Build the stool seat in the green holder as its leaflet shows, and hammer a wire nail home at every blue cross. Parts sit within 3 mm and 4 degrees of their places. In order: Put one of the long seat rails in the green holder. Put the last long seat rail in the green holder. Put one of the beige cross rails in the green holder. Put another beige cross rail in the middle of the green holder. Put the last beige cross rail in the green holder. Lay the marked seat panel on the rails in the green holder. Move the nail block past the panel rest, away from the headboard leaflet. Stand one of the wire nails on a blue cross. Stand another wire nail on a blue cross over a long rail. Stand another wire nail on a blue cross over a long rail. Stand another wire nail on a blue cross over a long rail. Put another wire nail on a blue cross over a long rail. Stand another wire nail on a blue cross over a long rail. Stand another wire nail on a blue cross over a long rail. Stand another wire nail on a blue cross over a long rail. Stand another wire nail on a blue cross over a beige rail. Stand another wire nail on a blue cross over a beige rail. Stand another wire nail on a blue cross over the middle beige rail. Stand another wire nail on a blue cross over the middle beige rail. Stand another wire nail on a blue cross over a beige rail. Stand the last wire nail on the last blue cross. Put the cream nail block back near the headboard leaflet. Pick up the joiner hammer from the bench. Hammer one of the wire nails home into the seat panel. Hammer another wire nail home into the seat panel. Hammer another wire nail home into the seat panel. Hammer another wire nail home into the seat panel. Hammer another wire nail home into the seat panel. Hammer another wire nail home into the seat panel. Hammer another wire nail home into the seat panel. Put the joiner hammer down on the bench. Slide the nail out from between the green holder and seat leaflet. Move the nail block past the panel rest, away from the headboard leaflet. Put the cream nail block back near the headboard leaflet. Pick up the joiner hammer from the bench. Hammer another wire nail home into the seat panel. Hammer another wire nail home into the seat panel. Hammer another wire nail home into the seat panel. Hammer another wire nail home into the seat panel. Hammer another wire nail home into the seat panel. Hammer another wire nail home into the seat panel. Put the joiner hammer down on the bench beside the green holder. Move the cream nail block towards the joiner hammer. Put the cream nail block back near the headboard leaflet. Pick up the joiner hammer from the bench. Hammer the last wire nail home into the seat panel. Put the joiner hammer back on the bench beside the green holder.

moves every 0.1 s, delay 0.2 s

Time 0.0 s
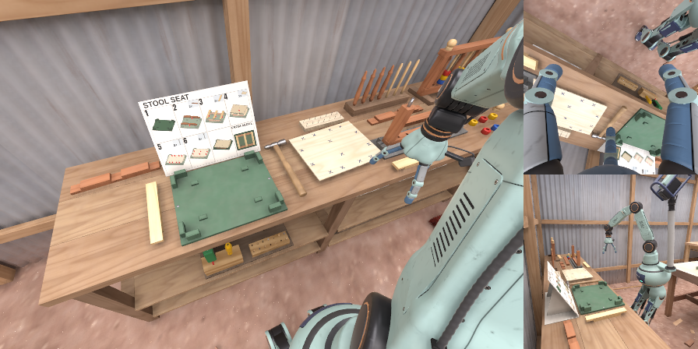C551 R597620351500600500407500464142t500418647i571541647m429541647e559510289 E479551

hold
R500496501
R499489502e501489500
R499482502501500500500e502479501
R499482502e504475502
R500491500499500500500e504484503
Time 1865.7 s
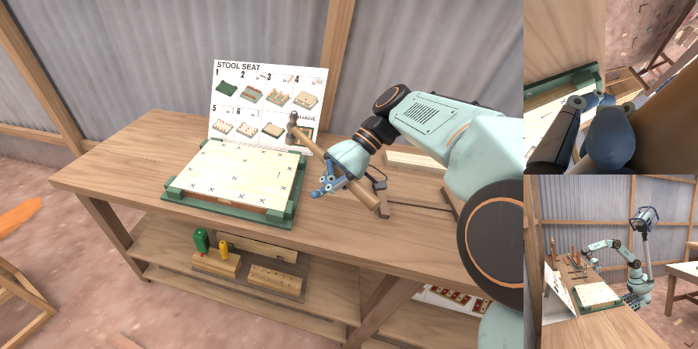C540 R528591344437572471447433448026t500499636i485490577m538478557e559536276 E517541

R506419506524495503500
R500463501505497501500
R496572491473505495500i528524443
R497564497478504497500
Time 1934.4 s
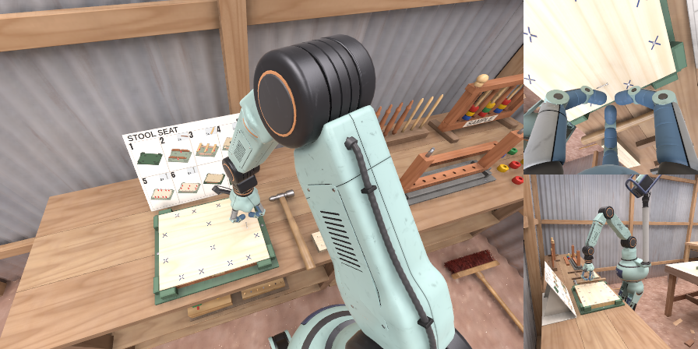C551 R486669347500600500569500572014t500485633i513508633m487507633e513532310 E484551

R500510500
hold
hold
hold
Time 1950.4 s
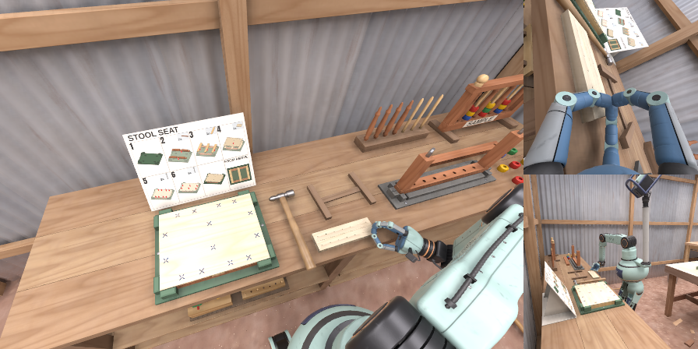C550 R596680342412505547537447576000t500494632i508505633m494505633e627593305 E484551

Rt500501500i495498497m502498498
R500498500
R500499500
hold
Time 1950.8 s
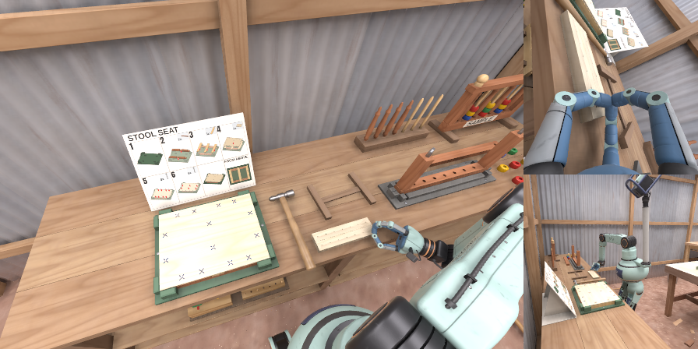C551 R596679342412505547537447576000t500493632i508504633m494504633e627593305 E484551

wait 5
R500501499
R500502499
hold
hold
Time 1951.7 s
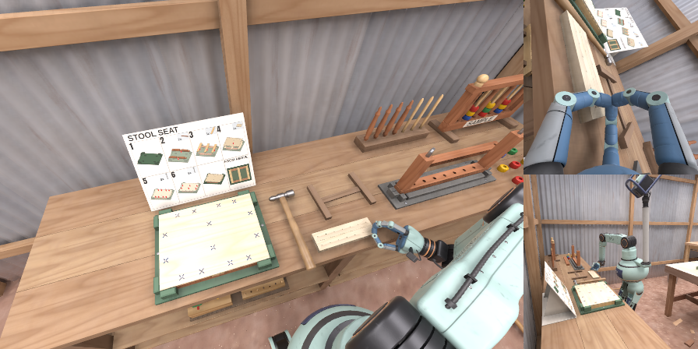C551 R596679342412505547537447576000t500493632i508504633m494504633e627593305 E484551

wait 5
R500501500
hold
hold
hold
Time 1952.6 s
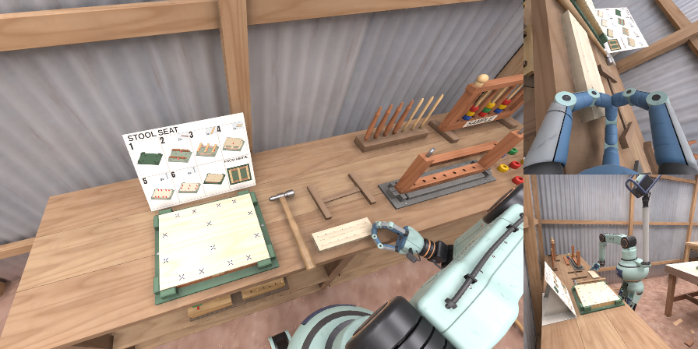C551 R596679342412505547537447576000t500493632i508504633m494504633e627593305 E484551

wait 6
R500501500
hold
hold
Ri494498496m503497497
Rt500501499m504497497
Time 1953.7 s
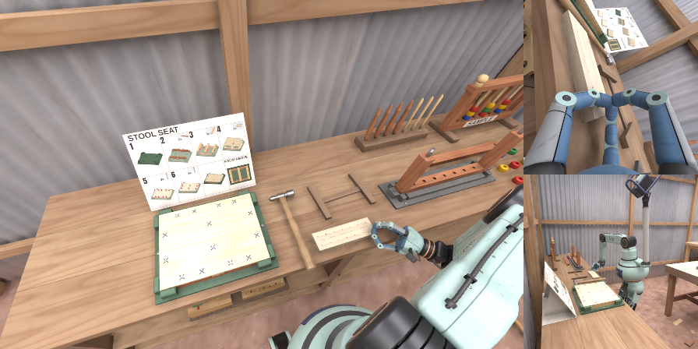C551 R596680342412505547537447576000t500494632i508505633m494504633e627593305 E484551

Rt500502499
hold
hold
R500499500
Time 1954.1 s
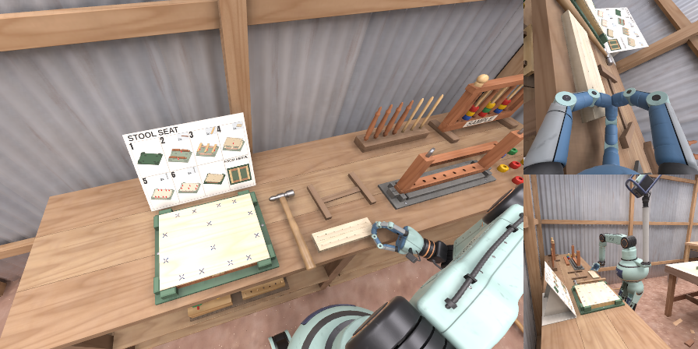C551 R596680342412505547537447576000t500494632i508505633m494504633e627593305 E484551

hold
R500499500t500501499m503497497
Ri495498497
R499499501t500501500
